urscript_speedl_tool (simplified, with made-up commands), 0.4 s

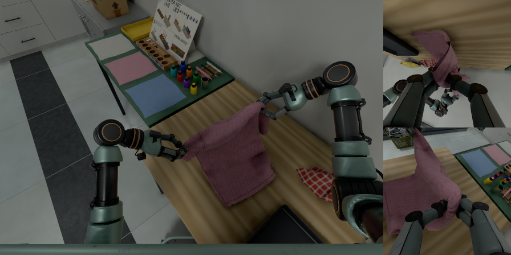R 246 494 429, -68 72 12, -9 -24 97, 0, tips 0 -3 141, 12 7 145, -12 6 144. L -30 537 298, 81 57 12, -23 13 96, 0, tips 0 1 142, 12 -6 146, -12 -6 146. Base. Head 0 54. Camera 1512, 0 81 58, 100 0 0

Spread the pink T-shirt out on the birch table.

right: speedl(in_tool([-0.023, 0.044, 0.053, -0.09, -0.11, 0.03]), a=5)
right: rq_move(255)
right: set_thumb([0.000, 0.000, 0.000])
right: set_index([0.000, 0.000, 0.000])
right: set_middle([0.000, 0.000, 0.000])
left: speedl(in_tool([0.025, 0.052, 0.004, -0.08, 0.14, -0.04]), a=5)
left: rq_move(255)
left: set_thumb([0.000, 0.000, 0.000])
left: set_index([0.000, 0.000, 0.000])
left: set_middle([0.000, 0.000, 0.000])
set_base([0.000, 0.000, 0.000])
set_head([0.00, 0.00])
